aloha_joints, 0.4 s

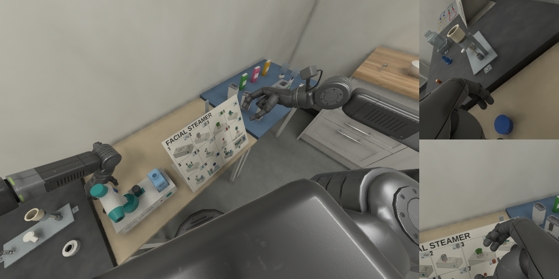R joints 108 108 -108 132 97 -38 45, 344 -305 345, 12 70 -71, 98 -17 0, 44, tips 15 17 125, 24 76 126, 7 76 125, -10 40 66, -21 39 59. L joints 74 40 -110 90 66 -96 166, 402 318 55, -1 0 -100, 31 -95 0, 55, tips 15 -12 125, 24 -82 126, 7 -82 125, -10 -40 66, -21 -39 60. Torso joints 368. Base. Head -23 54. Camera 60 -30 690, 53 -23 -81, -39 -92 0
[1.283, 0.695, -1.923, 1.565, 1.156, -1.672, 2.897, 0.57, 0.015, -0.012, 0.125, 0.024, -0.082, 0.126, 0.007, -0.082, 0.125, -0.010, -0.040, 0.066, -0.021, -0.039, 0.060, 1.888, 1.890, -1.879, 2.310, 1.687, -0.671, 0.792, 0.46, 0.015, 0.017, 0.125, 0.024, 0.076, 0.126, 0.007, 0.076, 0.125, -0.010, 0.040, 0.066, -0.021, 0.039, 0.059, 0.368, 0.000, 0.000, 0.000, -0.400, 0.948]

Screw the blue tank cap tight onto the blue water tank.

[1.269, 0.673, -1.953, 1.526, 1.151, -1.628, 2.896, 0.48, 0.015, -0.017, 0.124, 0.024, -0.078, 0.126, 0.007, -0.077, 0.125, -0.010, -0.040, 0.067, -0.021, -0.039, 0.060, 1.887, 1.890, -1.881, 2.309, 1.687, -0.669, 0.791, 0.46, 0.015, 0.017, 0.125, 0.024, 0.077, 0.126, 0.006, 0.077, 0.125, -0.010, 0.040, 0.066, -0.021, 0.039, 0.059, 0.368, 0.000, 0.000, 0.000, -0.400, 0.947]
